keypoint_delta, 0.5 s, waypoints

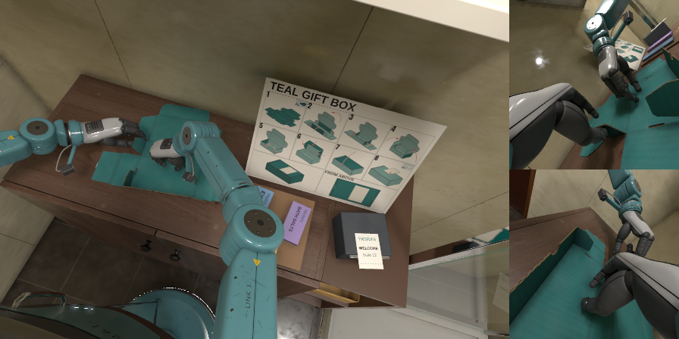R -176 780 373, 1 100 0, -95 1 30, 13, tips 15 27 124, 15 66 125, 7 43 74. L -272 747 437, 50 84 23, -77 54 -34, 13, tips 15 -27 125, 15 -66 126, 6 -43 74. Base. Camera 797, 8 90 43, 100 -8 0

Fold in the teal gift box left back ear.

R500512498509499497499501500t500500500i499511502m500500500 L542508496504498500497502497t501498499i500500500m500500500
